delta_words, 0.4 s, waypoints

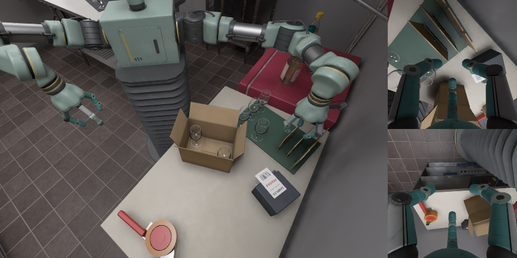R -401 494 390, 21 98 -1, 90 -19 40, 75, tips 0 -45 146, 40 23 146, -39 23 146. L 349 558 349, 4 100 -6, 51 -7 -86, 46, tips 0 31 147, 27 -16 146, -27 -15 147. Base. Camera 754, -5 83 55, 100 6 0

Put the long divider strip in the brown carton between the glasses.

R right 0 open 1i500500500m500500500 L right 95 down 48 near 12 tipnear 1 ccw 9 tipright 1 close 1t500499500i500500500m500500500 B500500500
